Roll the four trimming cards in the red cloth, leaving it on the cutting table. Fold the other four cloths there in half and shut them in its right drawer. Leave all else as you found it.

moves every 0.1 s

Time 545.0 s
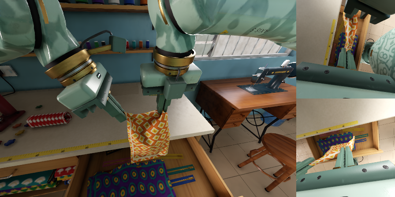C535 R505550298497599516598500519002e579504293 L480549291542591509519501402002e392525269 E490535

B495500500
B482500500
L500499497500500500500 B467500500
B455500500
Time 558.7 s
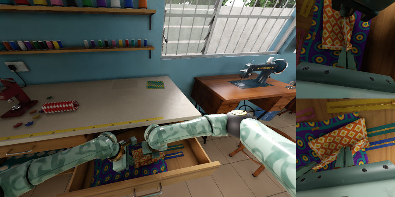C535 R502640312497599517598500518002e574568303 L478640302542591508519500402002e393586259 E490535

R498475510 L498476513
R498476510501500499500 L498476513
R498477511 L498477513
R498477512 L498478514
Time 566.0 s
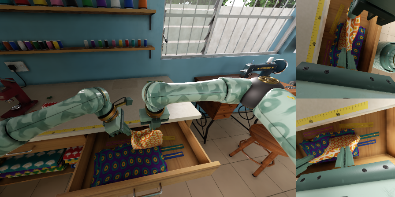C535 R501599319497598517598500519002e575540306 L476599314541591508519500402002e392561271 E490535

R503500479 L504500480
R503500480 L504500479
R504500480 L503500479
R504500480e503502500 L503501480
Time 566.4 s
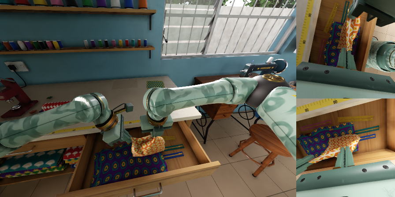C535 R502599310497598517598500519002e576538306 L477599305541591508519500402002e390561269 E490535

R504501481e502502500 L504501481
R503504482 L504503483
R503505484 L503505484
R503506485 L502506485
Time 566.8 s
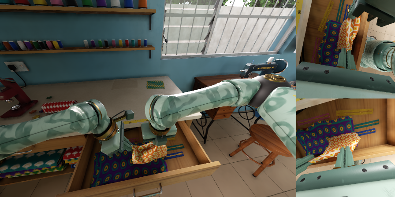C535 R504600303497598517598499519002e577538306 L479600298541591508519500402002e389562268 E490535

R502507486 L502507486
R502507486 L503507486
R503507486 L503507487
R503508487 L502507487
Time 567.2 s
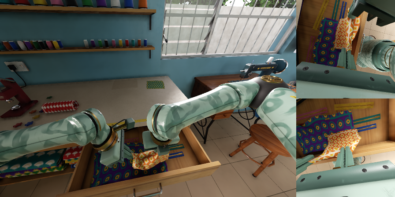C535 R505603297497598517598500519002e576539306 L480603291541591508519500402002e388564267 E490535

R502509489 L502508488
R501509490 L502510490
R502510491 L502511492
R502511492 L501511493
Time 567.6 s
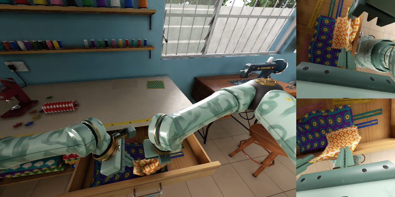C535 R506607293497598517598499519002e575542306 L481607287541591508519500402002e388567265 E490535

R501511493 L501510493
R501511495 L501511495
R501511497 L501512497
R500511499 L500512498
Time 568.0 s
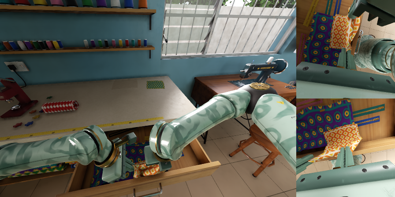C535 R507613290497598517598500519002e575545306 L481613285541591508519500402002e388570264 E490535

R500512500 L500511499
R500512500 L500511501
R500511501 L500512501
R500512501 L499512501
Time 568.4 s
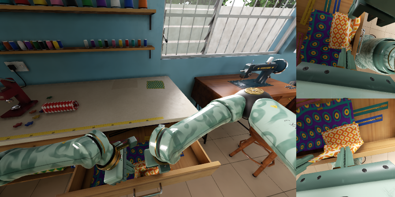C535 R506618291497599517598500519002e574550306 L481618285541591508519500402002e388574262 E490535

R500512501 L499512501
R500512501 L500512501
R500510501e502512498 L500511501
R500506500
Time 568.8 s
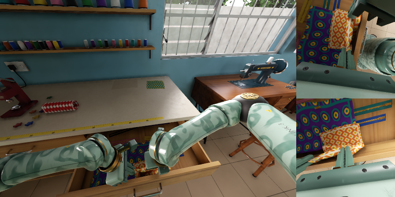C535 R506624291497599517598499519002e575554306 L481624286541591508519500402002e389577261 E490535

L500501500
R500500499
hold
R500498500 L500498499
R500492501 L500492500
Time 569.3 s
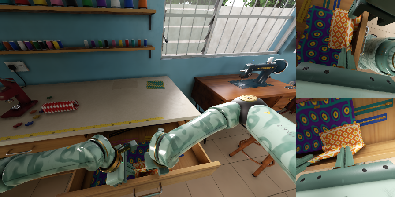C535 R506624291497598517598500519002e575555306 L481624286541591508519500402002e389577261 E490535

R499486501 L500486501
R499483501500501500500 L500483502
R499482502 L500482502
R499483503 L500483503
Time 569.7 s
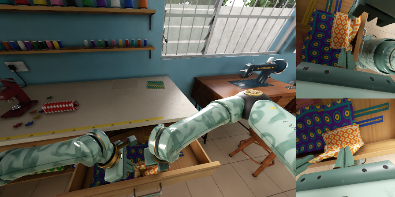C535 R506617292497598517598500519002e575550306 L481617287541591508519500402002e388573263 E490535

R499484504 L499484503
R499485505 L499485504
R498486505 L499485506
R498486506 L499486507
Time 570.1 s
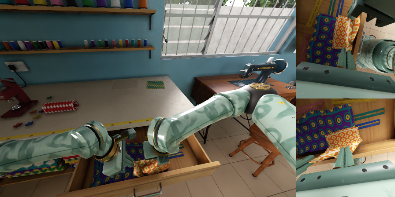C535 R505611294497598517598500519002e575545306 L480611289541591508519500402002e388568265 E490535

R499486507 L499487507
R499486507 L499487507
R499486507 L499486507
R499487507 L498486507
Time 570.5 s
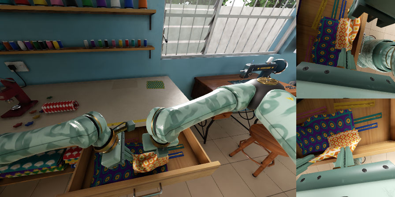C535 R505605298497598517598500519002e576540306 L480605292541591508519500402002e388564266 E490535

R499488506 L498487506e501496502
R499492504 L499492504e501499501
hold
hold
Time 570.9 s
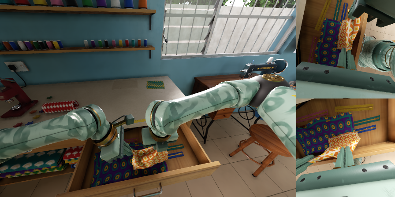C535 R504602300497598517598500519002e576538306 L479602294542591508519500402002e389563267 E490535

hold
hold
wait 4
R500493502500500501500 L500494502
R499487505 L500487504
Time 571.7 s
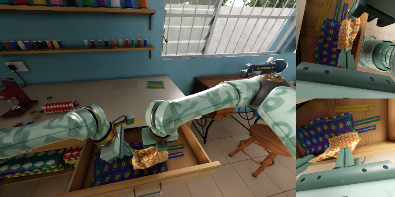C535 R504601300497598517598500519002e577538306 L479601295542591508519500402002e389562267 E490535

R499485506 L499485505
R499485506 L499486506
R499486507 L499486508
R499488509 L499488509
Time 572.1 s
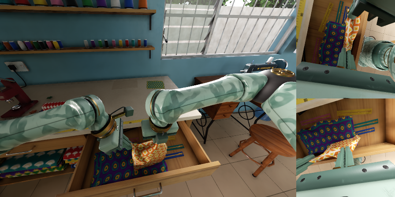C535 R504595303496598517598500519002e577534305 L479595298541591508519500402002e389558269 E490535

R498491512 L498492513500501500500
R497494515e499504501 L497495516
R496496518 L496497518
R496498519 L497497519
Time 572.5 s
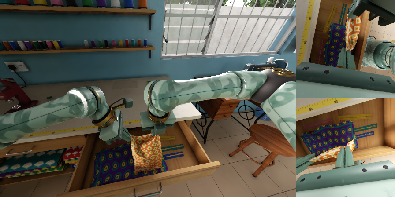C535 R502592310496599517598500519002e577534305 L477592304542591507518500402002e390556270 E490535

R497498519 L497497519
R497498519 L497498518
R497498518 L497499518
R497499517 L497499517
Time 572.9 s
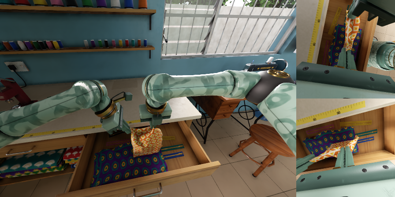C535 R501591318496599517598500519002e575535306 L476592313542591507518500402002e393556272 E490535

R497500516 L497500515
R497500515 L497501515
R497500514 L497501515
R497501515 L497501515
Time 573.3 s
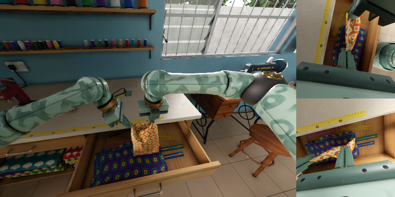C535 R499592325496599517598500519002e573537306 L475592320542591507518500402002e395556273 E490535

R498501515 L497501515
R498501514 L497501515
R497501514 L498500514
R497500513 L498500513
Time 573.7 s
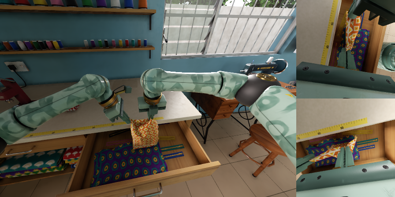C535 R498593332496599517598500519002e571538307 L473593326542591507518500402002e398557275 E490535

R499500508 L498500508
hold
R500499500
hold
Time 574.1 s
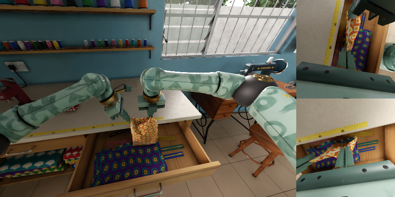C535 R498593334496598517598500519002e570539307 L473593329542591507518500402002e398557275 E490535

hold
hold
hold
hold
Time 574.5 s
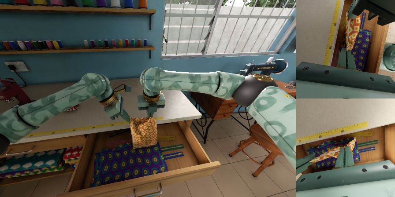C535 R498593334496598517598500519002e570539307 L473593329542591507518500402002e398557275 E490535

hold
hold
hold
hold
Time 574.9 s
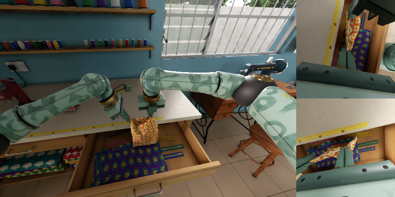C535 R498593334496598517598500519002e570539307 L473593329542591507518500402002e398557275 E490535

hold
hold
hold
hold
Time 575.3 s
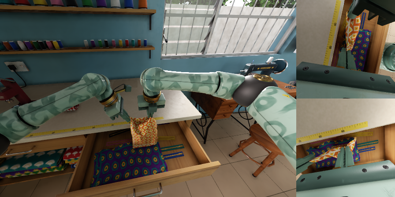C535 R498593334496598517598500519002e570539307 L473593329542591507518500402002e398557275 E490535

hold
hold
hold
hold
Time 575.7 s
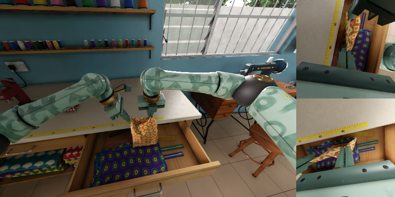C535 R498593334496598517598500519002e570539307 L473593329542591507518500402002e398557275 E490535

hold
hold
hold
hold
hold
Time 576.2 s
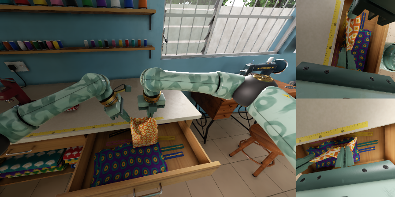C535 R498593334496598517598500519002e570539307 L473593329542591507518500402002e398557275 E490535

L500499500
hold
hold
R499500503 L500500503
R498502509 L499501509500499500500
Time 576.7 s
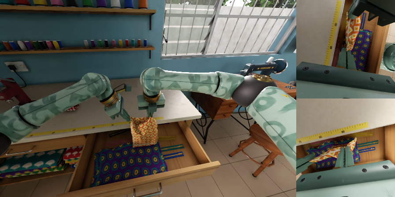C535 R497593335496598517598500519002e570539307 L473593330542591507518500402002e399557276 E490535

R498503512 L497502512
R498504511 L497503512
R498504508 L498504508
R499505504 L500505503
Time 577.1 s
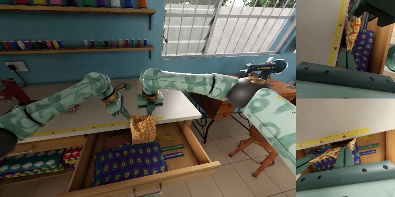C535 R497595340496599517598501519002e568541308 L472595334542591508519500402002e401557277 E490535

R500506500 L500505499
R501506496 L501506496
R501504493 L501505493
R502503490500500499500 L501502491
